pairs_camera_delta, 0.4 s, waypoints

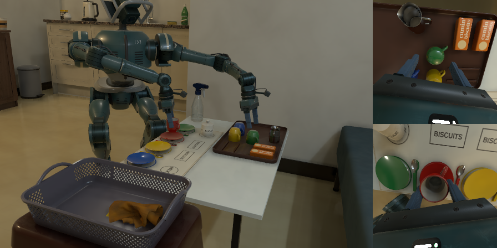R -69 -5 1488, 17 94 30, -4 31 -95, 59. L 312 -2 1479, 17 97 18, -53 24 -81, 78. Base. Camera 543, 4 -95 -31

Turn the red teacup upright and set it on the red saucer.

R: position x=+0 y=+0 z=+0 rotation rx=+0.1 ry=+0.1 rz=-0.1 grip=-8 | L: position x=+0 y=+3 z=+0 rotation rx=+0.0 ry=+0.2 rz=-0.7 | base forward=+0 left=+0 turn_left=+0.0
